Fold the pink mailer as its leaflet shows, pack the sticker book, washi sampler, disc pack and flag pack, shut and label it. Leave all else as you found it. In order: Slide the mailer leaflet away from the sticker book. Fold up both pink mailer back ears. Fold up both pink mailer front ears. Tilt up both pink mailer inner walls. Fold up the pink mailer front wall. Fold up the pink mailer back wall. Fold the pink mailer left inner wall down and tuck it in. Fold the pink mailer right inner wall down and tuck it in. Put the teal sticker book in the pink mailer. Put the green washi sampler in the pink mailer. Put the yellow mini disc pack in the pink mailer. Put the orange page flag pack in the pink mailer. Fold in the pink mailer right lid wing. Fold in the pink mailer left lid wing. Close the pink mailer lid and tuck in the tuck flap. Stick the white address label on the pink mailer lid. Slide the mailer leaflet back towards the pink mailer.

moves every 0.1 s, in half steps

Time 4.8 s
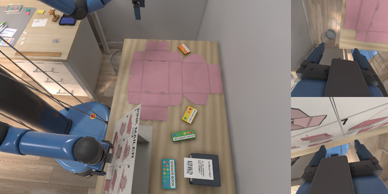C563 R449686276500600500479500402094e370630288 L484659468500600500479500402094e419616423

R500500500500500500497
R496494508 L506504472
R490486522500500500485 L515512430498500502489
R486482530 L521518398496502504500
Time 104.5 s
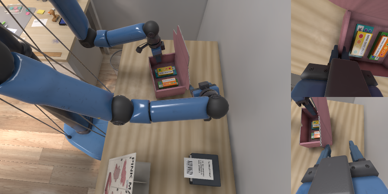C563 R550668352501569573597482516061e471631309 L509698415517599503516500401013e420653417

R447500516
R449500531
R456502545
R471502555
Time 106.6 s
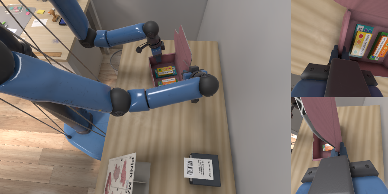C563 R539669372486569571598501517008e468633318 L509698415517598503516500401013e420653417

hold
hold
hold
L500494500
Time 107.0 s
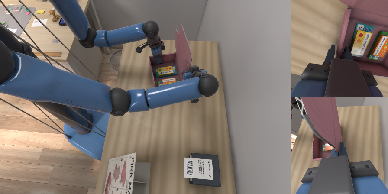C563 R540669372487569571599501517007e468633318 L509698415517598503516500401030e420653417

L500464500
L500436500
L505440503498508500500
L512458511496518499504
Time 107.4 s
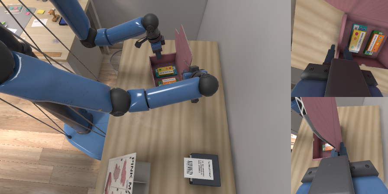C563 R540669372487569571599501517007e468633318 L510686415518598501512499401030e423652417

L521468525493536494500
L530472540492552490512
L537474552491560486500
L537476558490564483509
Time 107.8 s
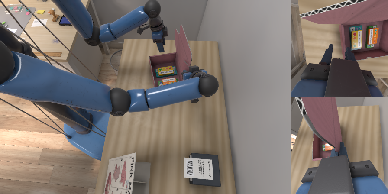C563 R540669372487569571599501517007e468633318 L515681423523597489478494403042e427652419

L536480556490562481500
L536482548491558479507
L538482540489556477500
L541482536490556475504
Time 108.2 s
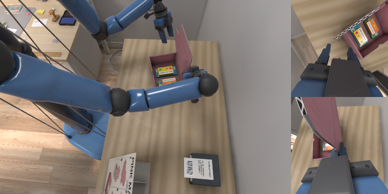C563 R540669372487569571599501517007e468633318 L523676434528591469436493424056e436649426

L543480535488558472500
L544480531486556472500
L545482525484552472500
L545482519484548472500
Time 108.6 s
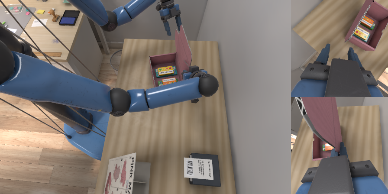C563 R540669372487569571599501517007e468633318 L533672441528580447410504457060e447643436

L545482511486544474500
L545484502487538476500
L532490487491524486500
L517494473496510493500
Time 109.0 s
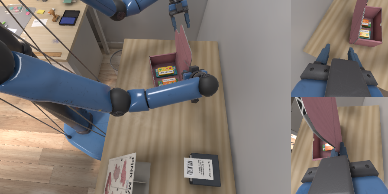C563 R540669372487569571599501517007e468633318 L542669441524569432403516483060e458635443

L507498463
L497500462
L478500472
L461500482
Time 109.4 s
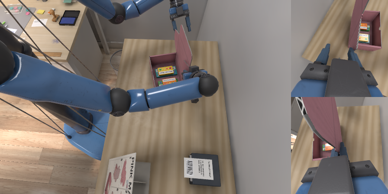C563 R540669372487569571599501517007e468633318 L541668434524569431403518484060e455638439

L453502481
L454502468
L462500454
L472500444
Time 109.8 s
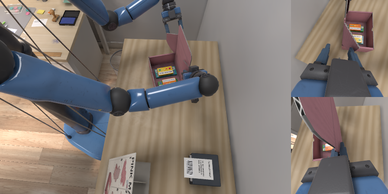C563 R539669372487569571598501518008e468633318 L531668427524569432403518484060e446644434

L487500441
L502500441
L515500446
L523502454498500501479
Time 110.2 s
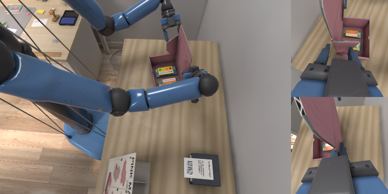C563 R540669372487569571599501517007e468633318 L531668413524569431403517484060e444646428

L517504473498500510500
L505504489498500518460
L497506495495500521460
L497506495495500521460
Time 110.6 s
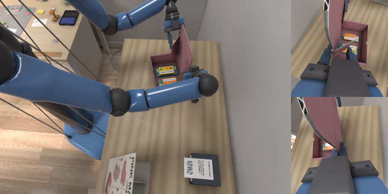C563 R540669372488569571599500516007e468633318 L532669411516569430401506484042e448644429

L504504499499500514460
L510502500499500504472
L510502500
hold
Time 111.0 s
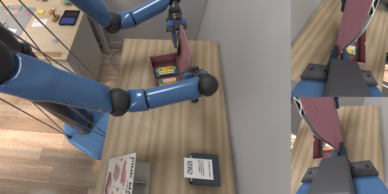C563 R540669372487569571599500517007e468633318 L534670411511569429401500484008e452642430

hold
hold
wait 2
R496504499500502500512
R490504500500504500531
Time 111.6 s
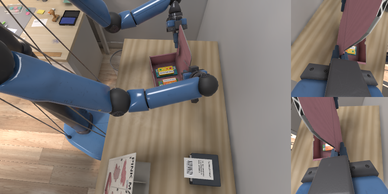C563 R539669372488569571599500517007e468634318 L534670411511569429401500485008e452642430

R484504498
R482504498500502500540
R486500499500502500533
R487500493
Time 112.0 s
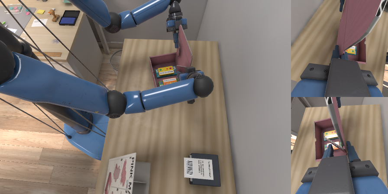C563 R536670371489569571599500515056e463637317 L534670411511569429401500484008e452642430

R492498473
R499500451 L500502500502498500500
R512500439
R523498440
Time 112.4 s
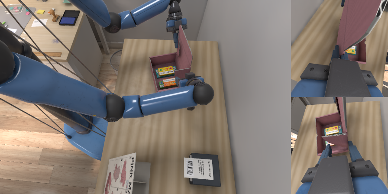C563 R536670362489569571599500515056e463637314 L534670411512569429401500484008e452642430

R528488461500498498500
R529476489501498496494
R541450508501498494500
R553428521502498492489
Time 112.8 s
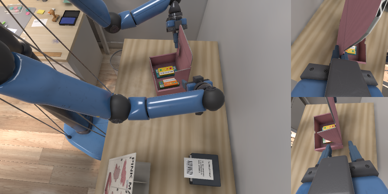C563 R544664358490569572599497516056e470632312 L534670411511569429401500484008e452642430

R554420531502498492500
R549424543502500492484
R536428558502502492500
R518434572502502492500
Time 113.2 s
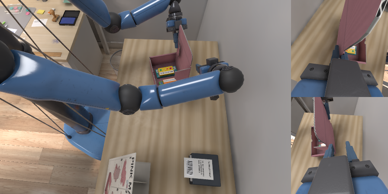C563 R554647368494568573598491516040e479623317 L534670411511569429401500484008e452642430

R498440578502502490500
R482446574504500491500
R474462558504500493500
R474476539504502493500
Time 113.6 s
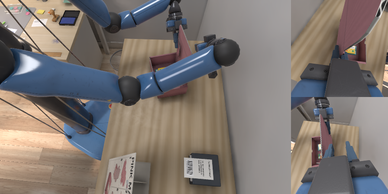C563 R551635383499567574598485515040e478623324 L534670411511569429401500484008e452642430

R483490519
hold
R500500500
hold
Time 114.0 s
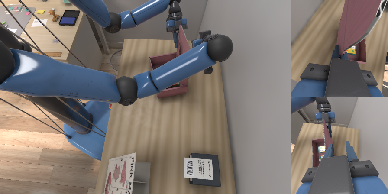C563 R549634386501566575597483514040e476625324 L534670411511569429401500484007e452642430

R500498500502498500506
R492498500502496499500
R480498499501494496517
R462504497499496496500
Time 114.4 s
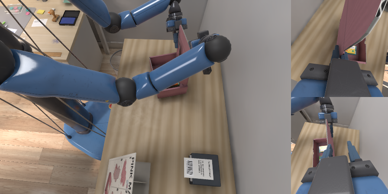C563 R546634385500566576597480517056e475626324 L534670411511569429401500484007e452642430

R448512494501498496510
R447530491
R452550493499500504500
R466564494499500506500
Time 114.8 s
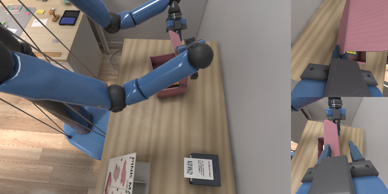C563 R535640384500565576597481517060e466634322 L533670411512569429401501484008e451643429

R484568498498500508500
R498560500498500508500
R504546501499500506500
R504528501497500503500
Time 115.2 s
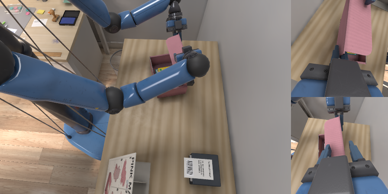C563 R534651384496566575597486518060e463637321 L534670411512569429401500484008e451642430

hold
hold
R502504499
L498502500500500500512
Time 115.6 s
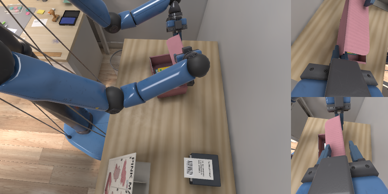C563 R534651384496566575597486518060e463637322 L534670411512569429401500484008e452642430

L494502499
L490502498500500500532
L486502497
L486500499500500502540
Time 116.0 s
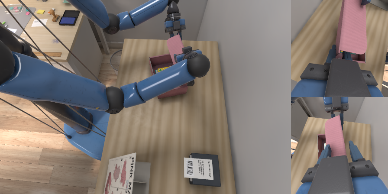C563 R534651384496566575597486518060e463637322 L531670410512570429401500484032e450644429

L487498501500500502532
L488500505
L485500527
L484500550
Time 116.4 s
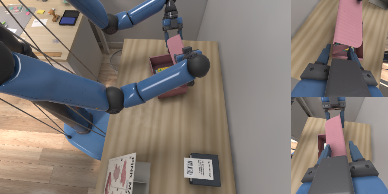C563 R534651383496566575597486518060e463637322 L528670415511570429401500484056e448644430

L493500562
R498504500500500500496 L503500564500500498500
R484510496500502500500 L494500552504500491500
R471518493498506500500 L477500538509500481500
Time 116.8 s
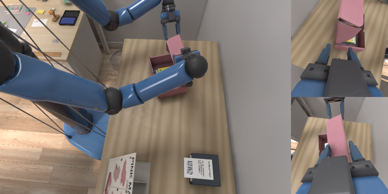C563 R532653383496566575598486517060e461638321 L527670427515570430401505484056e448643434

R459526492496504501500 L449500541516498469500
R452532493491502502500 L430500551520496458500
R452538493490502500500 L436502544518498461500
R456548496488502497500 L457502533510500474500
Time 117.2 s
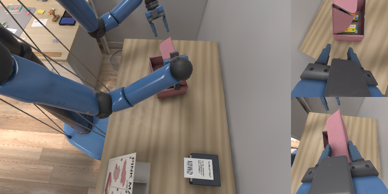C563 R522659381499570571598486515056e452643320 L513670437536571440407534485056e430650430

R469540499492502490500 L482502516505500487500
R476534496494500482500 L499502504
R476532496495500476500
R474532496497502470500
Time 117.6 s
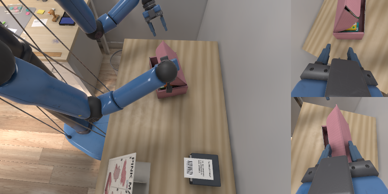C563 R516665381511572568595472515056e440648318 L512670438539571441408538485056e427651429

R476532496497504468500
R478532497497504468500
R482532498499502471500
R484530498498502473500
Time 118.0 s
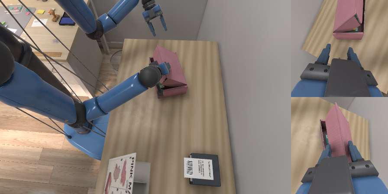C563 R512672380529569567586451514056e424652314 L512670438539571441408537485056e427651429

R486528499498504475500
R490524500499504477500
R494514499
R498506500501500496500
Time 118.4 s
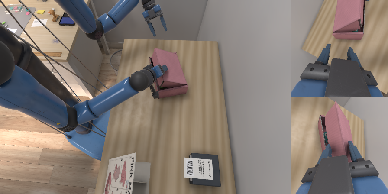C563 R510675380539565566579440512056e415653311 L512670438538571441408537485056e427651429

hold
hold
R498512500499500494500
R496520499499502487500
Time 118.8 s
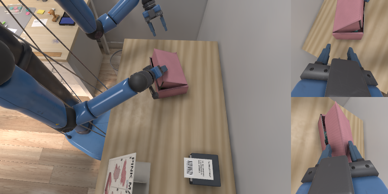C563 R509677380541563566577437512056e413653310 L512670438538571441408537485056e427651429

R496520499
R498516500498502500500
R504510501496502509500
R506506501496502518500
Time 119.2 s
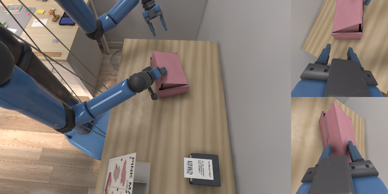C563 R509680380541565564578439512056e412653310 L512670438539571441408537485056e427651429

R506506501495502519500
R504506501495500521500
R504506501495500521500
R504506501495500521500
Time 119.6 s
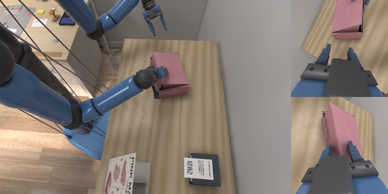C563 R510681380529574561588454514056e421653313 L512670438538571441408537485056e427651429

R502506500495500521500
R500506500495500521508
R496504499493500521500
R490504498491498522515
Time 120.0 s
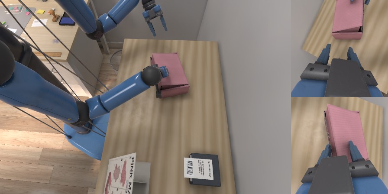C563 R509682380518580557593468516066e426652315 L512670438538571441408537485056e427651429

R488506497490498524500
R488504497492498525505
R488510497492498525500
R490514498492500525500
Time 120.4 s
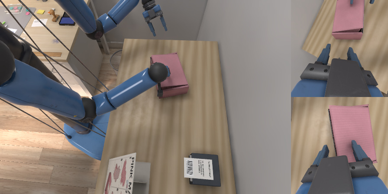C563 R507684379502585552597486518076e433650318 L512670438538571441408537485056e427651429

R494516501492500523500
R496518501495500521500
R498520500497500514500
R500518500499500506500
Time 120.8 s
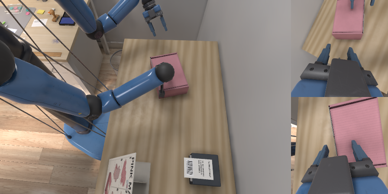C563 R507687379491587549598499519076e438649320 L512670438538571441408537485056e427651429

R500512500
hold
hold
hold
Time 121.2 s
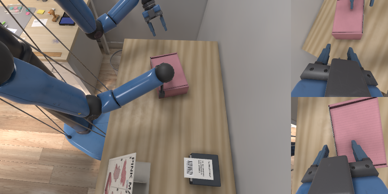C563 R507688379492586550598499519076e439649320 L512670438539571441408537485056e427651429

R498478500 L502544492502498511508
R499450496498500501500 L503588480501498521523
R506458483492502490500 L504606464501496531500
R511486462485506478494 L505606452501496537536
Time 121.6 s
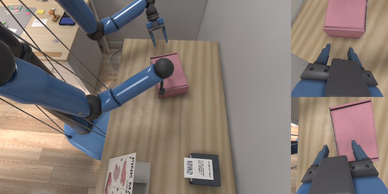C563 R507681376497589546598495517076e439649320 L513689432526577442403520483066e428651427

R518502434474514463500 L505582444504496536500
R523506411466520451486 L508552440505496532521
R523506403465522450500 L508524450501496521500
R523506405464526452476 L507506461500498508500
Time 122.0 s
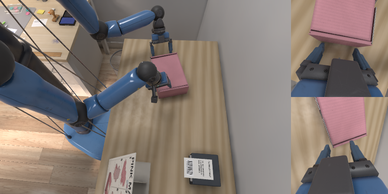C563 R512682357533592521593464507058e425652315 L515699421511582444402500481094e433650426

R526506401465530448500 L508500459
R528506393465532447489 L509500453
R528506381466536443500 L509500445
R528504375469536441489 L510498441
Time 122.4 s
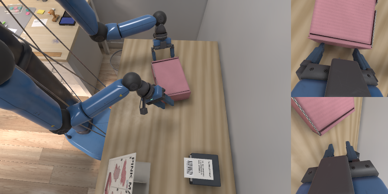C563 R518683333569571486572431499034e409653308 L517700410511582444402500481094e433650423

R528502373475536441500 L512498439
R528502373479534440500 L512500439
R527502379483528442500 L511500447
R524502384488524448500 L508498457
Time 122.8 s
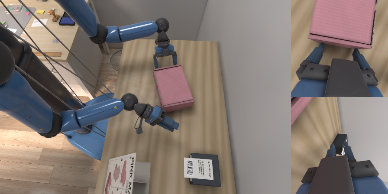C563 R524684305585533459536407498030e399652305 L519699397511582444402500481094e433650420

R522500392493518453500 L504492482
R519500404495512460500 L498482510499500498480
R514500425497508470500 L500468518499500494500
R510500451498506481500 L503456513498500489460
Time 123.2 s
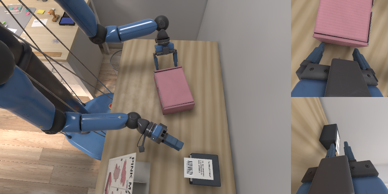C563 R528683286587509451510400499030e401653308 L520694398514581444402504481087e432650420

R504500474 L507454504497500487500
L511458498497502485460
R500500498500500498500 L516464492497502485469
L520468486497500485464
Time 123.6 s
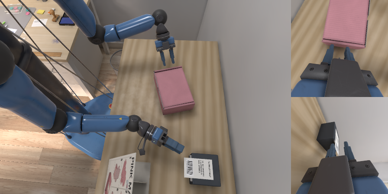C563 R529684284587506451507400499030e402653309 L522685397522578442403514482030e431651420

L524474479499500485500
R500500500 L526480475499500485478
L527488474497500487500
L525494471496502489500
